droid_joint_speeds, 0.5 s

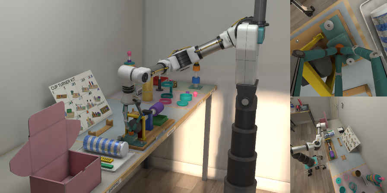R joints 63 -4 -83 74 60 -97 51, 541 139 94, -1 -12 -99, 91 42 -6, 9, tips 0 -11 200, 9 5 200, -9 5 200. Torso joints 481. Base. Camera -157 1979 869, 31 -90 -30, -95 -32 0

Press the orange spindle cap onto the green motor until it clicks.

[-0.05, -0.04, -0.04, -0.14, -0.04, 0.09, -0.06, 0.93, 0.000, 0.000, 0.000, 0.007, 0.006, 0.004, 0.000, 0.002, -0.001, -0.001, 0.000, 0.000, 0.000]
